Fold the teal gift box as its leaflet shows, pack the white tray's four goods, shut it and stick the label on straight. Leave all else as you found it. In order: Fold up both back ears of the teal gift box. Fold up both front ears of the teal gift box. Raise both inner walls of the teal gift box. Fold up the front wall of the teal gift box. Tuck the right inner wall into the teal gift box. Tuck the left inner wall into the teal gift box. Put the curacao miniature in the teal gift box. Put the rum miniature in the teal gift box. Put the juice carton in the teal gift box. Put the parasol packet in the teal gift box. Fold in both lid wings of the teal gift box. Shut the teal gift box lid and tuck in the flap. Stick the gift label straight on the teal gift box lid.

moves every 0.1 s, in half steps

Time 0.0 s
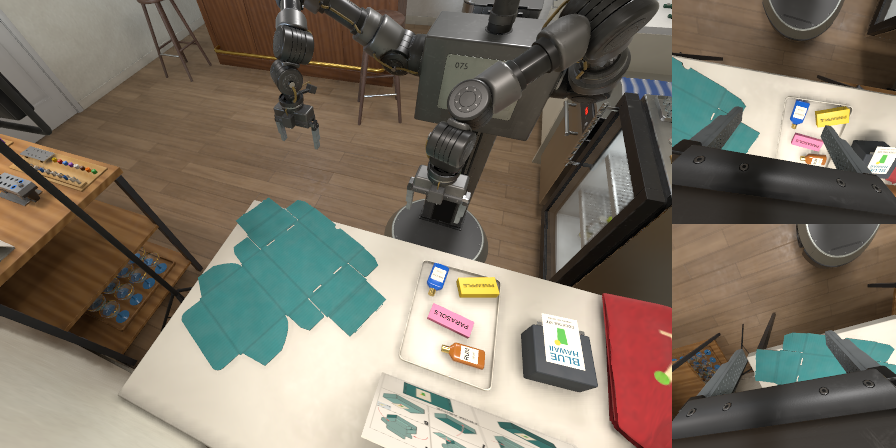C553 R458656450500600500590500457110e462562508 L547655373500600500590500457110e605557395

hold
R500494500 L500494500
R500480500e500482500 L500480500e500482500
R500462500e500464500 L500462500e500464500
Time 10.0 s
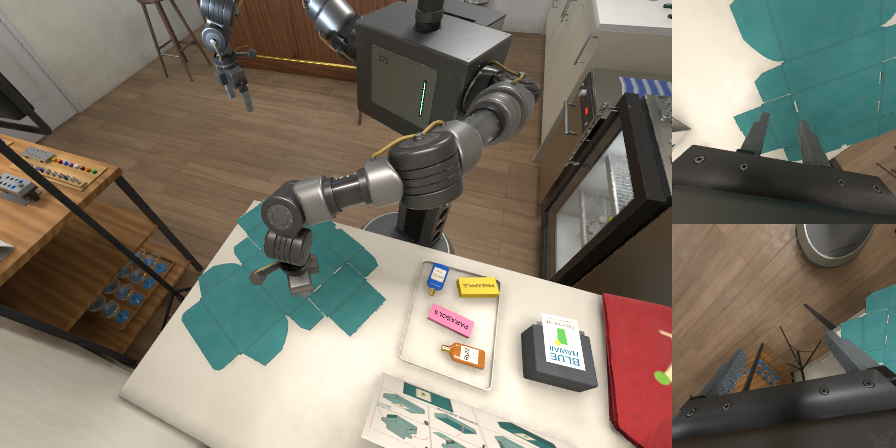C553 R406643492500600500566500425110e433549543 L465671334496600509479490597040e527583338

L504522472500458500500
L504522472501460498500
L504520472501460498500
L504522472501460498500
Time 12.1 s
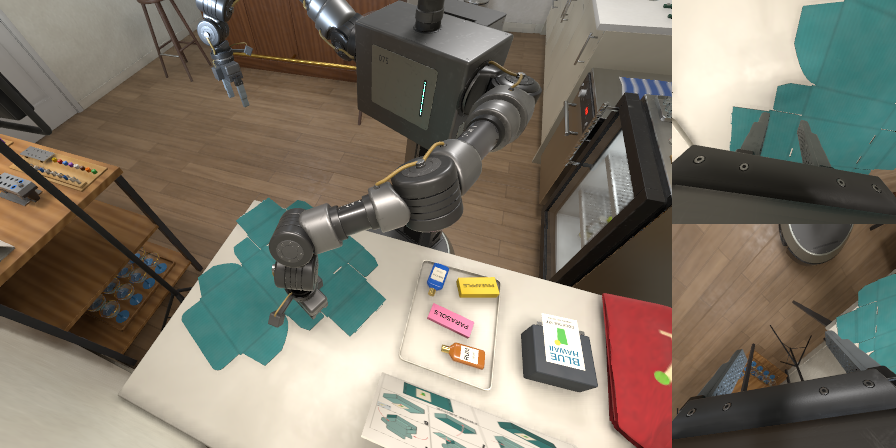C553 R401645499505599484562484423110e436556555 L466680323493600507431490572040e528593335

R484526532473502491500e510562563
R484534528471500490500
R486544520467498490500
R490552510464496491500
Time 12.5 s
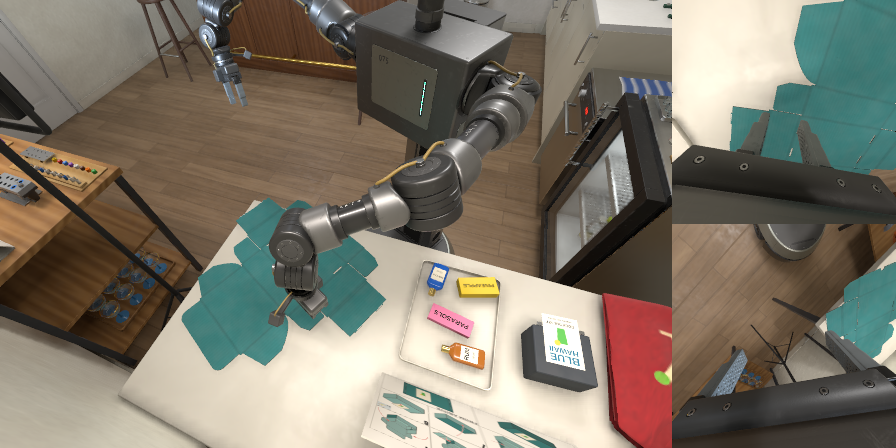C553 R398653504513592463561463429110e437571568 L466680323493600507431490572040e528593335

R494560499461492491500
R497568482459488490500e491616527
R500574463458484492500e484624512
R504578440455480495500e478632494
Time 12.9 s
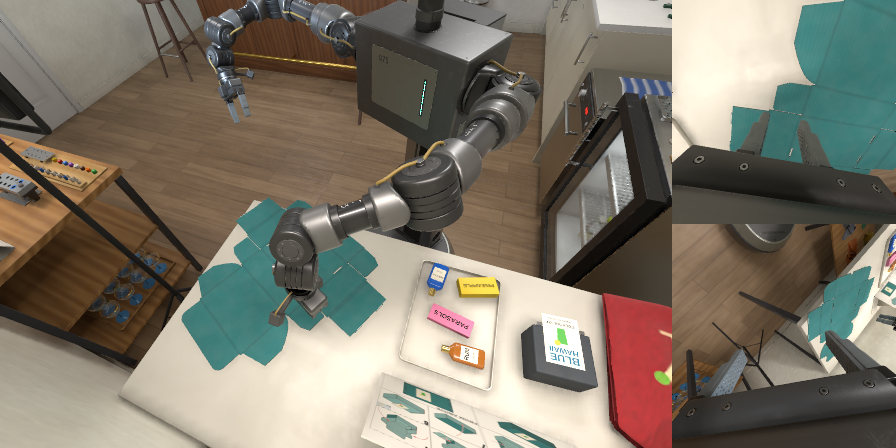C553 R398667499523576440563441450110e436595574 L466680323493600507431490572040e528593335

R506576421455478497500e475626476
R513572397454474499500e464624454
R517564378454470504500e460616433
R522554361456464509500e454600411
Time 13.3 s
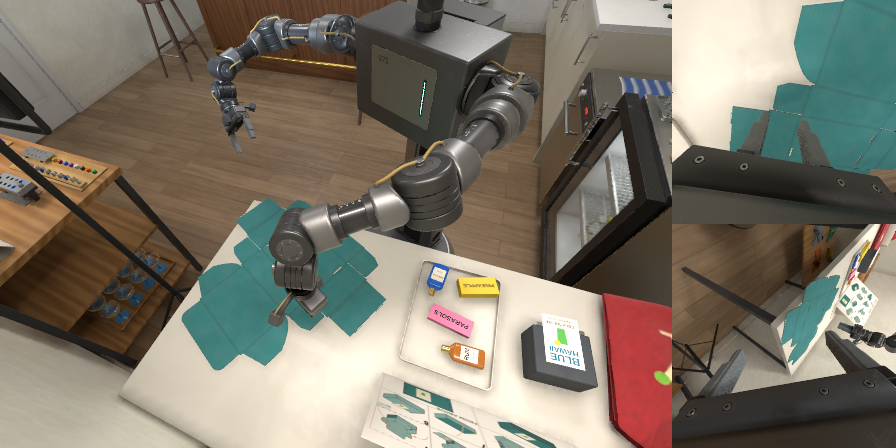C553 R401681478536554424570431485110e429620566 L466679323493600507431490572040e528593335

R524546346456462516500e449584392
R522532333457460526500e446562377
R518522324458458536500e449546360
R513510321460458549500e451524352
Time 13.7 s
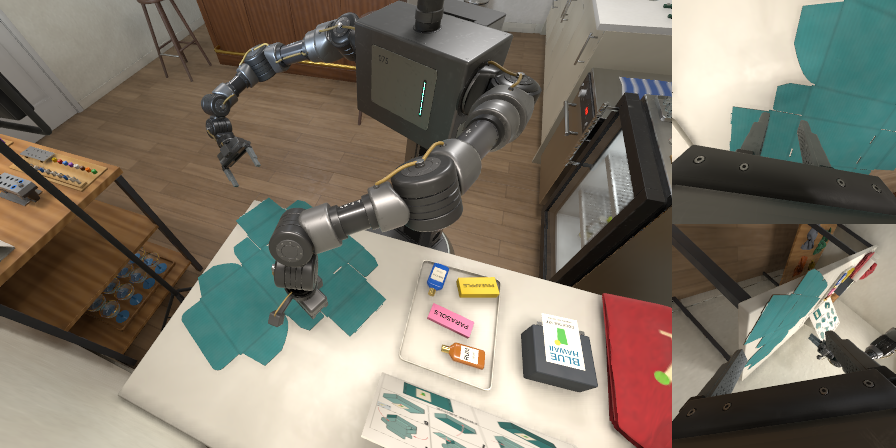C553 R405687443550539423581448526110e419634541 L466680323493600507431490572040e528593335

R510500314459456564500e456502343
R507492319460456574500e465480344
R511488324461452584500
R519488343468446588500
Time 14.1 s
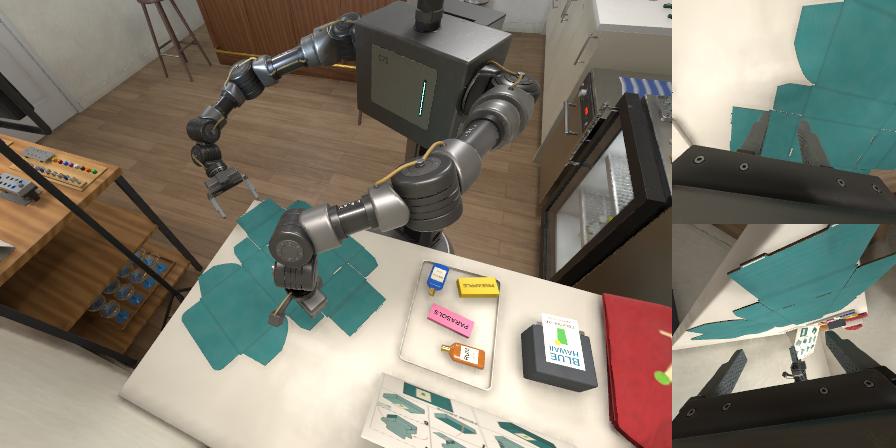C553 R407685407554546429578504562110e411631508 L466680323493600507431490572040e528593335

R526494370476442586500
R531502402485438582500
R530512436493434577500
R524514463500434572500
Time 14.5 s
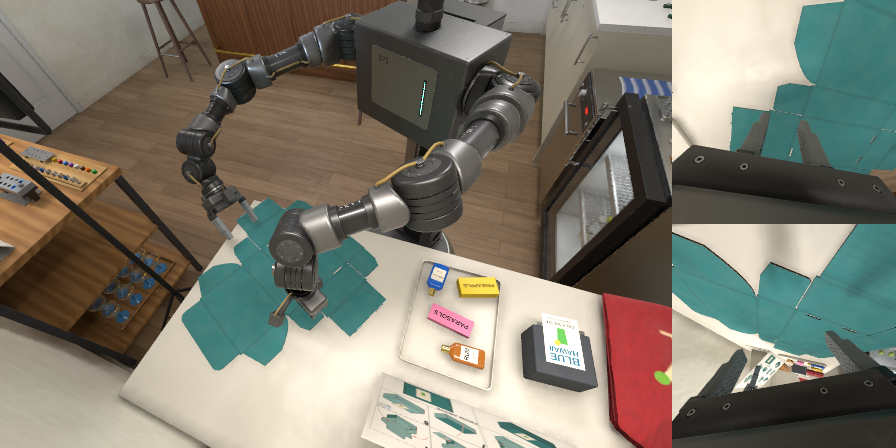C553 R413686389549570448529543585110e412618480 L466680323493600507431490572040e528593335

R513512485505436563500
R499506497510438559500
R488500505511442553500e534444425
R480490507513446549500
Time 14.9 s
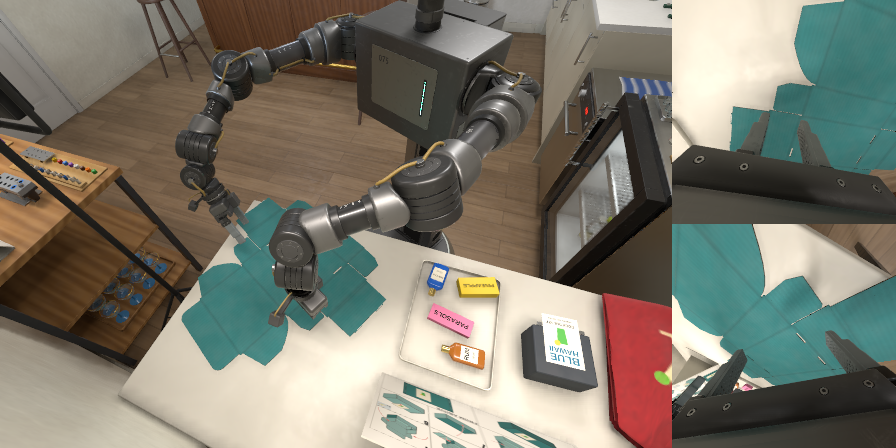C553 R412687388535589471474538589110e418604463 L466680323493600507431490572040e528593335

R473484510514452545500
R469476510513458537500
R469476510512464532500
R473474507512470528500
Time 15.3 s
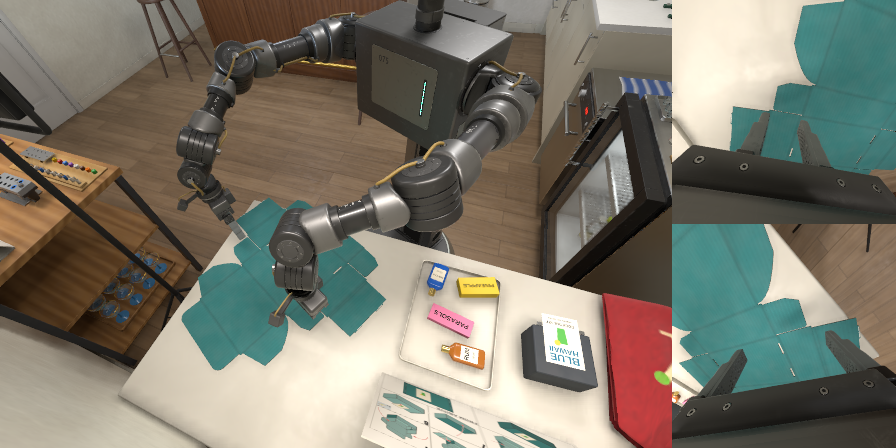C553 R406683390516598487442520579110e424594453 L466680323493600507431490572040e528593335

R476476505510476522500
R482480503507482516500
R487488502503488511500
R495494501
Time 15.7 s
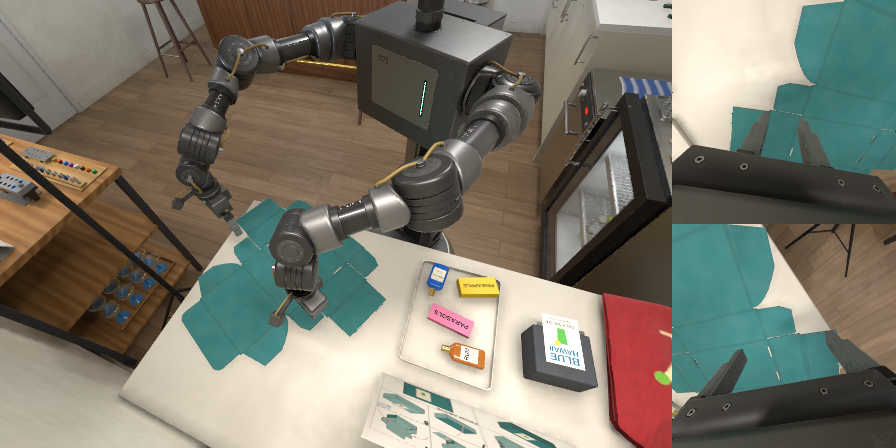C553 R402679390507599493431510572110e428589449 L466680323493600507431490572040e528593335

hold
R499500502
hold
R502500501502500501500
R502504501502500501460e499514497 L500504500
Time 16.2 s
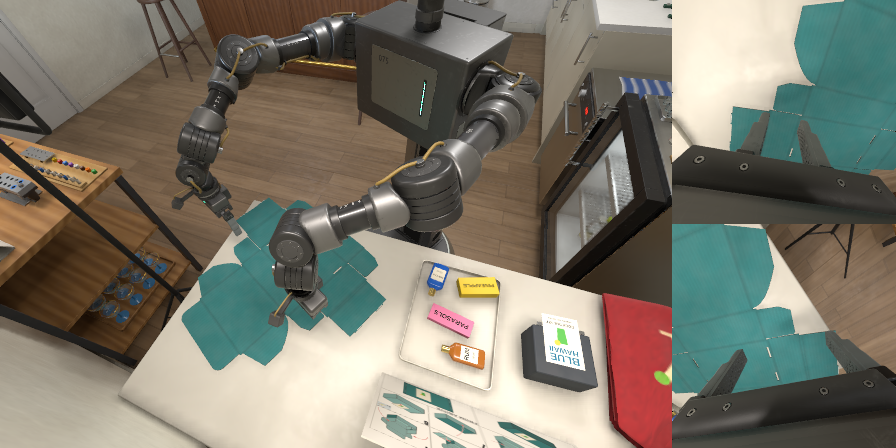C553 R402679391507600493431510572110e428589449 L466680323493600507431490572040e528593335

R501530498500500500460e499538495 L502530501
R501562498500500500460e498554492 L501560503
R500580500500500500460e501560491 L499578502
R501580498500500500460 L497580501
